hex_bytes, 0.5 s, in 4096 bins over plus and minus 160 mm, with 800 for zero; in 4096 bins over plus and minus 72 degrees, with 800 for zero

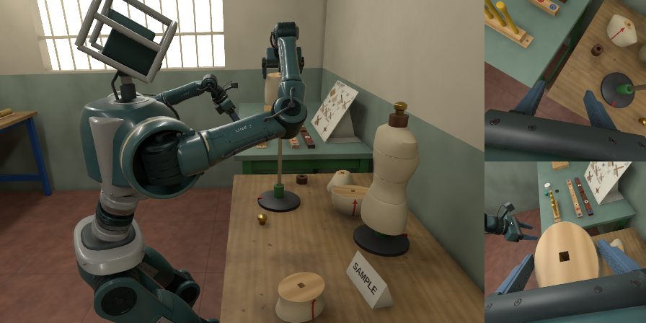R 133 151 1201, 4 65 76, 100 -1 -4, 106. L -30 378 1440, 52 84 16, 30 0 -95, 66. Base. Camera 651, -1 37 93, 100 2 0

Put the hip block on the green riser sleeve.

69A80493980080080020D80080080080080080066E800800800
